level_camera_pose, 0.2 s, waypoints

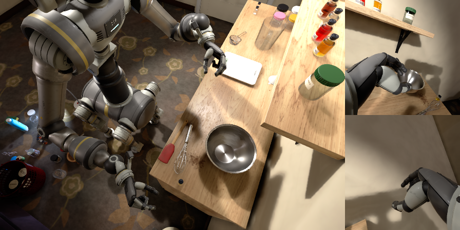R -62 641 13, 93 21 -29, -11 -60 -79, 25, tips 12 13 104, 13 66 105, 5 37 63, -9 34 56, -18 33 50. L 143 508 437, -27 47 -84, -91 15 38, 27, tips 13 -20 105, 20 -59 105, 5 -59 105, -8 -34 56, -18 -33 50. Camera 769, 0 89 45, 100 0 0
R484660253593521471489440421025t500500500i500500500m500500500r500500500l500500500 L536627359473547416409515538027t500500500i500500500m500500500r500500500l500500500

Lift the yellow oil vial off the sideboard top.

R487664254594529485505441419026r500499499 L535629358471553420410513541028m500501499r500501500
